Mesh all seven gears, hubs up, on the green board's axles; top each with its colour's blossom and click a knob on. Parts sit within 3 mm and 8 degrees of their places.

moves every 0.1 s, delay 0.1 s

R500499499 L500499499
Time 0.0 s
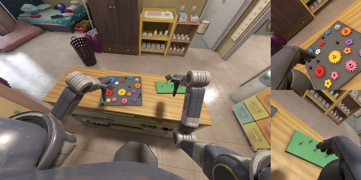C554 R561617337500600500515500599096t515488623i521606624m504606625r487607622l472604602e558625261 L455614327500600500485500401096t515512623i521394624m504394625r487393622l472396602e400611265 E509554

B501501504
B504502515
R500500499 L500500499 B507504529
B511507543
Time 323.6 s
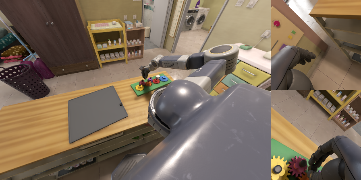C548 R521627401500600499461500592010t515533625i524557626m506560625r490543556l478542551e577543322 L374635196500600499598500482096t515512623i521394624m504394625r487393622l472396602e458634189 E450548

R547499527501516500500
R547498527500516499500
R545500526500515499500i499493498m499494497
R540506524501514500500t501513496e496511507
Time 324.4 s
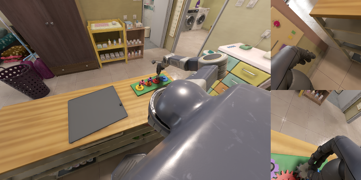C548 R553633420500600500499500600009t515534624i524556626m506560625r490543556l478542551e576552324 L374635196500600499598500482096t515512623i521394624m504394625r487393622l472396602e457634188 E450548

Rt500509497i499495498m500496498
hold
hold
hold
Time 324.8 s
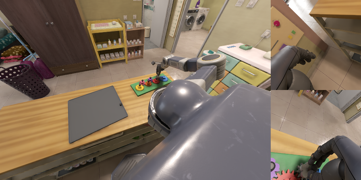C548 R553634421500600500499500600010t515533624i525556626m506560625r490543556l478542551e576553325 L374635196500600499598500482096t515512623i521394624m504394625r487393622l472396602e458634189 E450548

hold
R500499498
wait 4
R499500499
R499502499
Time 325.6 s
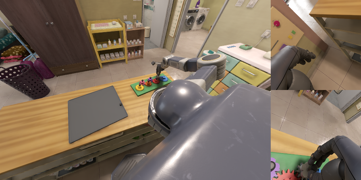C548 R553634420501600500499500600010t515533624i525556626m506560625r490543556l478542551e576553325 L374635196500600499598500482096t515512623i521394624m504394625r487393622l472396602e457634189 E450548

R500504499
R500504499
R500504499
R500503499t502510498i498496499
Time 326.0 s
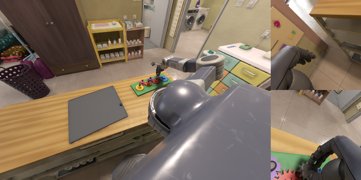C548 R553636421501600500499500600009t515533624i525556626m506560624r490543556l478542551e576554325 L374635196500600499598500482096t515512623i521394624m504394625r487393622l472396602e457634189 E450548

hold
hold
R500499498
hold
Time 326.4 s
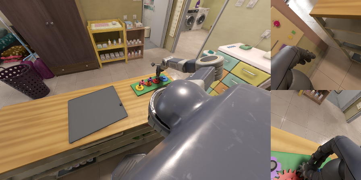C548 R553637421501600500499500600010t515534625i524557626m506560625r490543556l478542551e576555326 L374635196500600499598500482096t515512623i521394624m504394625r487393622l472396602e457634189 E450548

Rt500505499i499497499m500498499
R500498499t500499500i500499500m500499500
Rt500498500i500501500m500501500
Rt500497500i500503500m500503500
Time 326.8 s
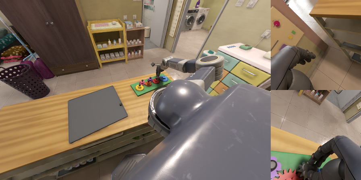C548 R553637421501600500499500600012t515532625i524557626m506561625r490543556l478542551e576555326 L374635196500600499598500482096t515512623i521394624m504394625r487393622l472396602e457634189 E450548

Rt500497500i500504500m500504500
Rt500496500i500509500m500506500r500499502l500499501
Rt500498499i500507499m500503500r500497503l501497503
R500495499t500495499i500508499m500506500r500498506l500498504
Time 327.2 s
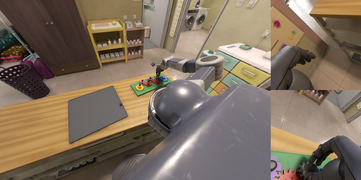C548 R553637421500600500499500600021t515528625i524564626m506566625r490542557l478542551e576555326 L374635196500600499598500482096t515512623i521394624m504394625r487393622l472396602e458634189 E450548

R500489499t500495500m500504501r500499504l501498506
R494481495500499500500i500504500r500500503
R483474488500497500500r500501504l501500504e502477494
R471476481500495500500e500472494
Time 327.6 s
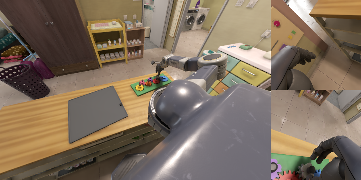C548 R551631419500600500498500600032t515524625i524570625m506570626r490540562l479539557e576552325 L374635195500600499598500482096t515512623i521394624m504394625r487393622l472396602e457634188 E450548

R461487474500494500500r500500502l500500502e497476497
R455496471500494500500r500499502e494480500
R453500470499494500500
R453500470499493501500e497496502
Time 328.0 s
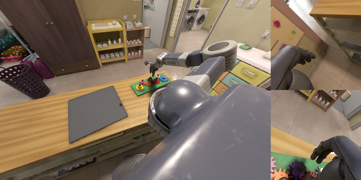C548 R534626409501600500490500599032t515523625i524570625m506570626r491540565l479539560e575541323 L374635196500600499598500482096t515512623i521394624m504394625r487393622l472396602e457634189 E450548

R453499469500493501500e499502502
R455499468500494500500e495499505
R455499467500494500500e490496508
R455499467500494500500e490499509
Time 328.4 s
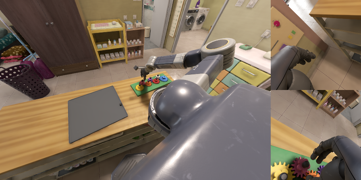C548 R513627395501600500480500598032t515523625i524570625m506570626r491540566l479539560e573540325 L374635196500600499598500482096t515512623i521394624m504394625r487393622l472396602e458634189 E450548

R456499466500494500500e490502510
R459499464500494500500e490502510
R460499462500493501500e488503511
R461500460499492501500e486504512
